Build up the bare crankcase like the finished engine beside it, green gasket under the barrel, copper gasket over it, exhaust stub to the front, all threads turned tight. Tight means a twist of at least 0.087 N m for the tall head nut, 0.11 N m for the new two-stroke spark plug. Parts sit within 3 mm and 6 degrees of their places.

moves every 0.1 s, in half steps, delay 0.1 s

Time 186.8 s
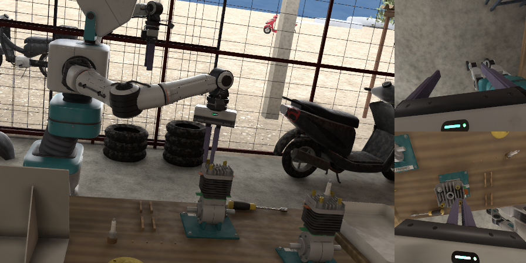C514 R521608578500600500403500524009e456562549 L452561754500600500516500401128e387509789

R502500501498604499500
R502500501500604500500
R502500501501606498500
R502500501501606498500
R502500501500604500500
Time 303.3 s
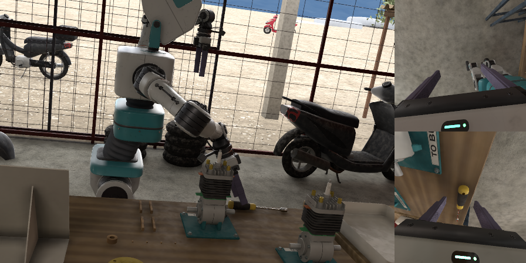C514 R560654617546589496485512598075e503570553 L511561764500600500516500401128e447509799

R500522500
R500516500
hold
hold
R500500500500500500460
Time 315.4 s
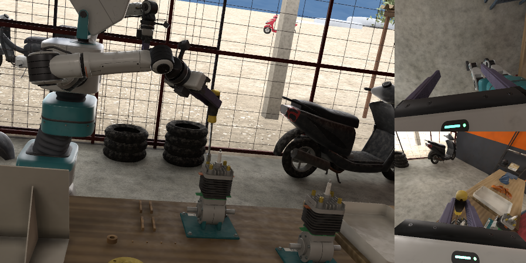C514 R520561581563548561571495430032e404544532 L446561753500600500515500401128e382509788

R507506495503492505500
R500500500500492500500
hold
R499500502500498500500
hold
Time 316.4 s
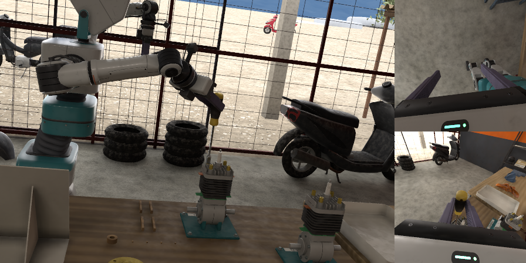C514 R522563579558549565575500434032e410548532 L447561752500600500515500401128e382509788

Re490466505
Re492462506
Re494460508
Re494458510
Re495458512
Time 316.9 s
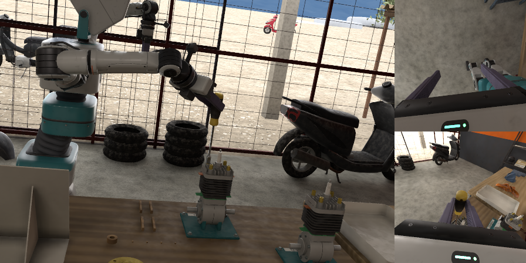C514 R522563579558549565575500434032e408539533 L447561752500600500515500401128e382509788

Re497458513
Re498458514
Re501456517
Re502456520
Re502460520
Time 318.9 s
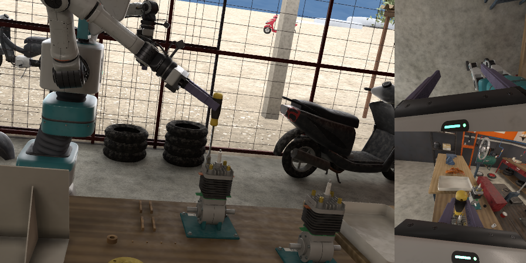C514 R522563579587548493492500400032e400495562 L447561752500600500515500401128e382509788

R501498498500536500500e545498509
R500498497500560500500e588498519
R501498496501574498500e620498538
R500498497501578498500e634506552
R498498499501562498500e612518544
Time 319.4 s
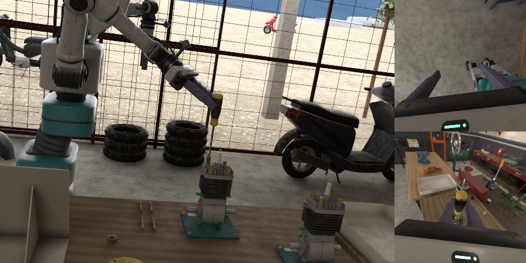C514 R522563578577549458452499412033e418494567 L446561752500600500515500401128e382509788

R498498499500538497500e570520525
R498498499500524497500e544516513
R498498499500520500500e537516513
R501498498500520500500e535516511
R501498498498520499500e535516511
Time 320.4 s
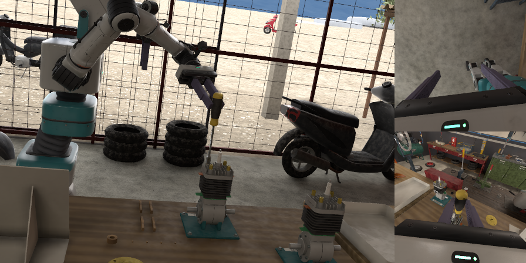C514 R521563579546550426415500447033e444503575 L446561753500600500515500401128e382509788

R502498494497500497500e505506497
R502498494497492497500e497514476
R502496494498484499500e489520460
R500492497e491518467
R501490498497496500500e500512484
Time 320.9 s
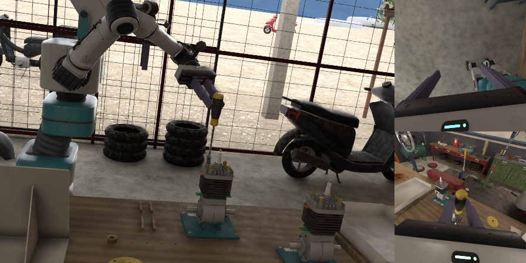C514 R522562578551549429418501442033e443506570 L447561752500600500515500401128e382509788

R503490500e504510493
R501486498e504508493
R498480499
R500478500498498499500
R515482510497488500500
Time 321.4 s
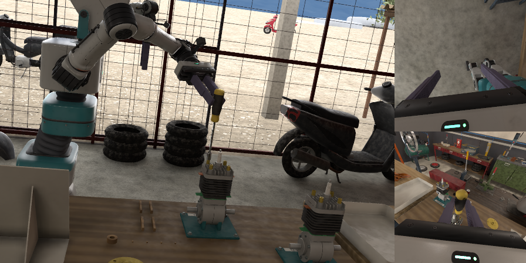C514 R522559578552549430419500441033e443508567 L447561752500600500515500401128e382509788

R531490519497476503500
R543494523495456506500
R548494527491440508500
R545496527489432507500
R540498524489430507500
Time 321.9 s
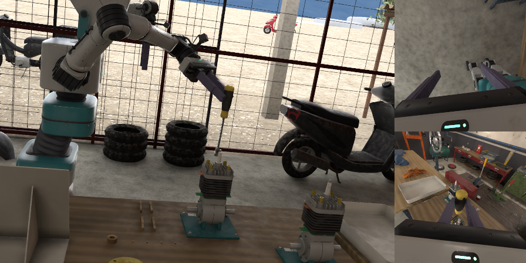C514 R530556583569548447442494419033e439511560 L447561752500600500515500401128e382509788

R528500508489430507500
R511502493486430504500
R496506486486434501500
R487508484487440500500
R484508484490448499500
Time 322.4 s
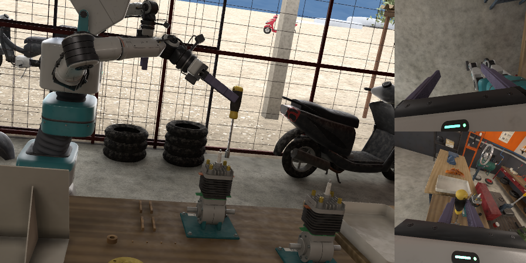C514 R536556584587549495504482402033e422534538 L446561752500600500515500401128e382509788

R486510486490460499500
R492512491493476499500
R498512496496490499500
R498508499
hold
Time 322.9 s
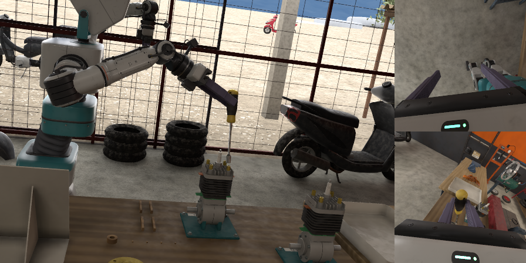C514 R533559581585548520535475410033e416556533 L447561752500600500515500401128e382509788

hold
R500500500
R503506500500504500500
R506514500500510500500
R504514501500510500500
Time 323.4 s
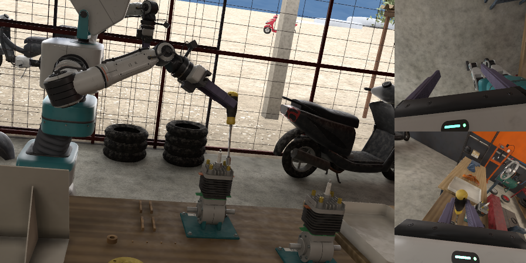C514 R534561581586549517533475409033e416556533 L446561752500600500515500401128e382509788

R502510501
R501510498
R501508496
R501508493
R502508491
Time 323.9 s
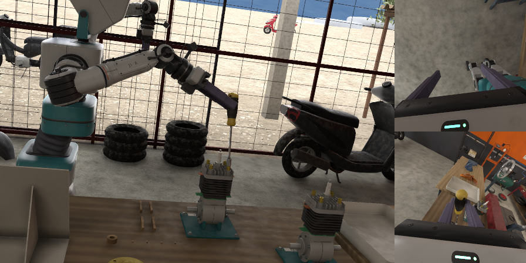C514 R534561581587548515530475408033e416555533 L446561753500600500515500401128e382509788

R503510490
R505510488
R505508488
R506506484500502503500
R507506480502496504500
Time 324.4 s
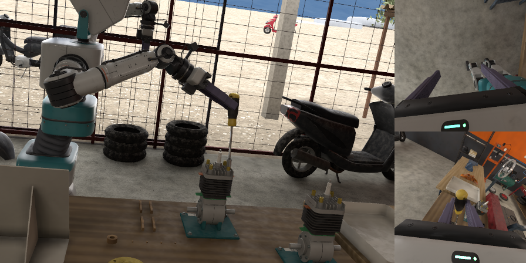C514 R534561580586548516530477407033e416556533 L446561753500600500515500401128e382509788

R507508477505488507500
R509506474508494506500
R511508468512510505500
R511510468515520504500
R511512468515522504500
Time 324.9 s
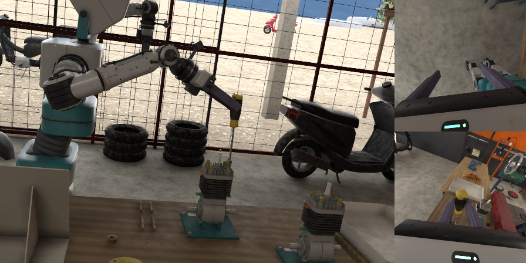C514 R536561574584549522531489406033e416558533 L446561753500600500515500401128e382509788

R510514472513514506500
R508516478510500506500
R506510487505492504500
R503502497502490501500
hold
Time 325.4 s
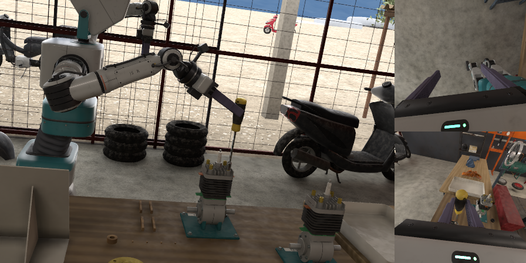C514 R538563569583550525529501404033e416559533 L447561752500600500515500401128e382509788

R500502500498498499500
hold
hold
hold
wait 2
Re506510502 Le501500498
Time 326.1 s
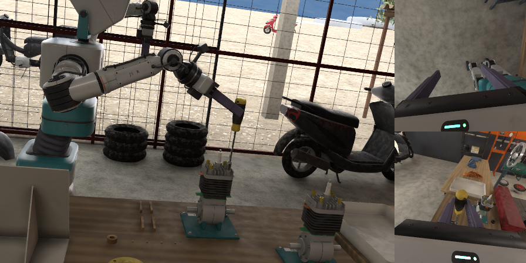C514 R538563569583550526530500405033e416559533 L446561752500600500515500401128e382509788

Re510520503
Re510520503
Re512528505
Re521542510
Re525550513
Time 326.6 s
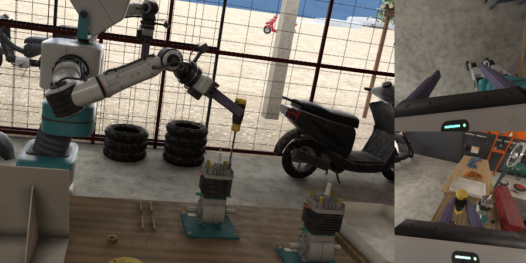C514 R538563569583550526530500405033e418564533 L446561752500600500515500401128e382509788

Re530552517
Re532554521
Re539554528
Re540552531
Re540548534
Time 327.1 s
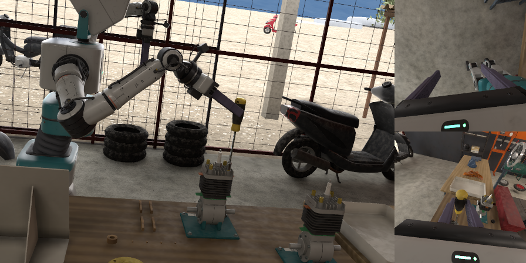C514 R538563569582550526530500405033e426578539 L446561752500600500515500401128e382509788

Re542546538
Re542542540
Re542538543
Re542534546
Re541530548
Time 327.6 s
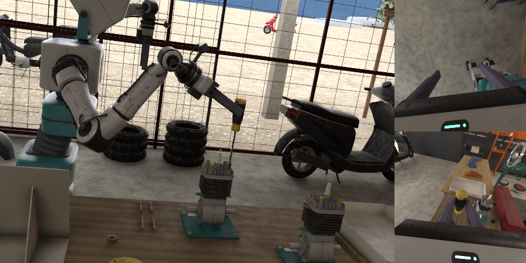C514 R538563569582550526531500405033e438589549 L446561752500600500515500401128e382509788

Re541524550
R501502498500504500500e535520545
R501502498500520500500e513514522
R503502497500538500500
R503502497500556500500
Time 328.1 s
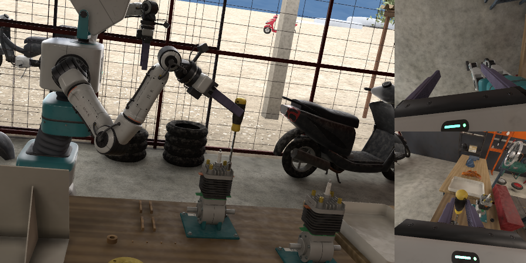C514 R538563569584550521524500403033e447595560 L446561752500600500515500401128e382509788

R503504497500570500500
R504504498500574500500
R504504498500576500500
R504504495501576498500e562478563
R504502495501572498500e566488592
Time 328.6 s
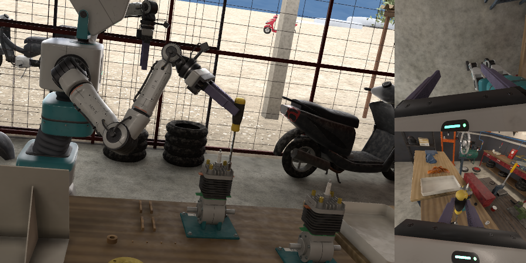C514 R537563569580551468463499407033e454593566 L446561752500600500515500401128e382509788

R504500495501562498500e559504623
R501502496501552498500e544508621
R500502497503546497500e531496597
R500502494504550498500e528480584
R501502493504564498500e532458595
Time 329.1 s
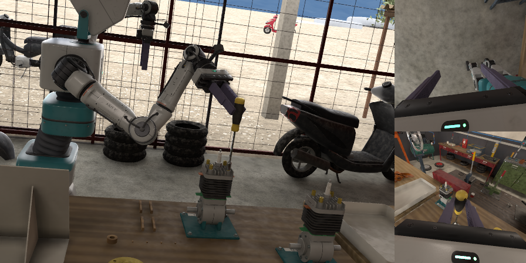C514 R537563568553550431421499439033e467592593 L446561753500600500515500401128e382509788

R498502496501566498500e529448593
R500502497498546499500
R500502497500524500500e508474531
R500502497501518498500
R498502499501518498500e506476521
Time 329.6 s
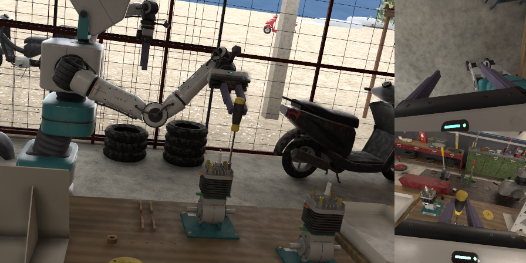C514 R537563568518550416402500479033e473582612 L446561752500600500515500401128e382509788

R500502497500518500500
R498502499500518500500e507470519
R498502499500518500500
R500502500500514500500
hold
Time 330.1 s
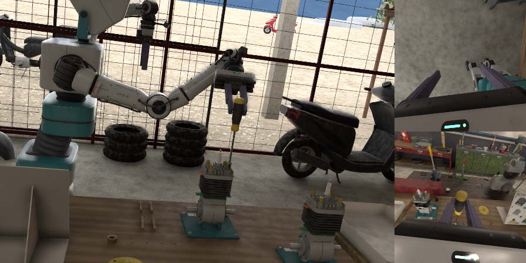C514 R537563568504550413400500495031e475574617 L446561753500600500515500401128e382509788

hold
R500502497502508501500e502480510
R500502497502516501500e504462511
R500502497500518500500
R500502500500516500500
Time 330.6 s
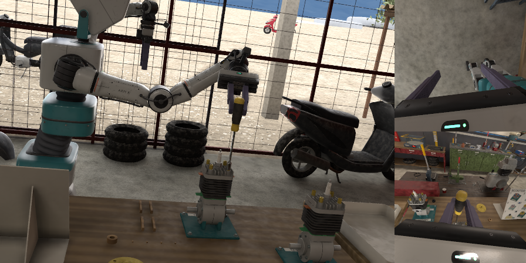C514 R537563568497550414400500504030e476568618 L446561753500600500515500401128e382509788

R500502500500510500490
hold
hold
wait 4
R502500501501492498500e493526518
R502496501501484498500e491544524
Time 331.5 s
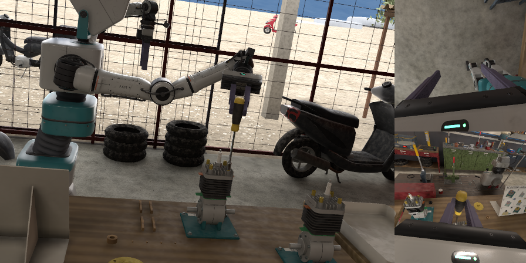C514 R537563568491550414401500510029e477563618 L446561752500600500515500401128e382509788

R500492500501488498500
R500486500e497500510
R500484500500498500500e500488513
R500486500e498492512
R500482500e499486510
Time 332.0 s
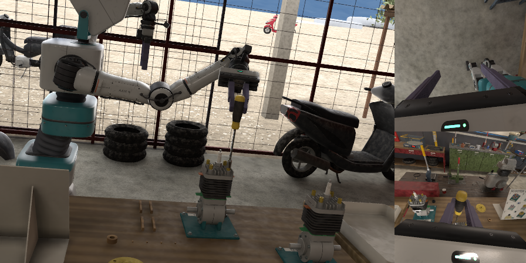C514 R537560568498550414400500502029e475567623 L447561752500600500515500401128e382509788

R502476501500498500500e498484509
R503482505500486500500e496508520
R507492511499472502500
R510498513499454504500
R511496515498442506500
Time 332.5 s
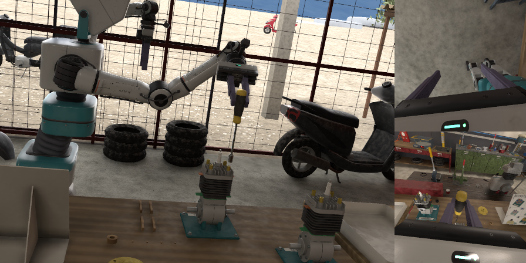C514 R538556569508551414400500490029e474569627 L446561752500600500515500401128e382509788

R510496516496434505500e476572513
R509496521495430506500e476564503
R506496524495428506500e480546502
R502496525495428506500
R499496526495428503500
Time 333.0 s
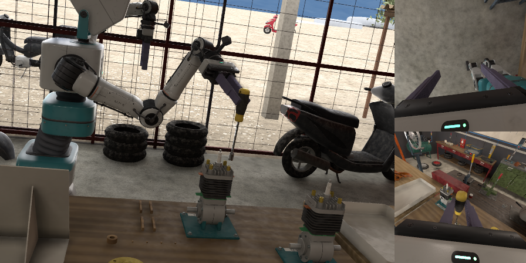C514 R541556574556550434426494433029e468587631 L447561752500600500515500401128e382509788

R497496526493428502500
R492498528492426504500e510490485
R490500528493426502500e517478477
R489498522494440500500
R488498514494456500500
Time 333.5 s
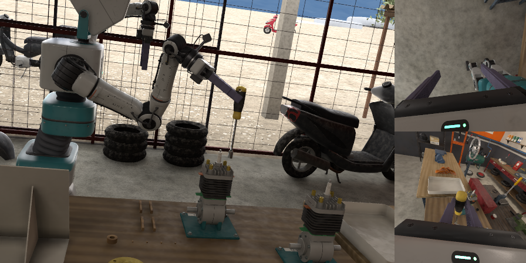C514 R539555582585549483488488401029e469588628 L446561752500600500515500401128e382509788

R488500511494464500500e512480479
R489498507496468499500e515444523
R488498505498466499500e515378573
R484502510497462500500e506332576
R483504514494458500500e494320545
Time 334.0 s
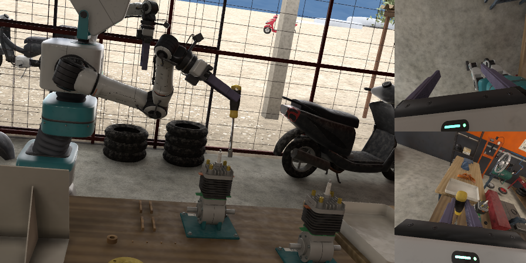C514 R536555584587548515525484404029e473572630 L447561752500600500515500401128e382509788

R480504512493456502500e486328501
R475504508493448502500e479332456
R472506505494440498500e473346417
R469504503494432495500e470376386
R469504497494430495500e469412369
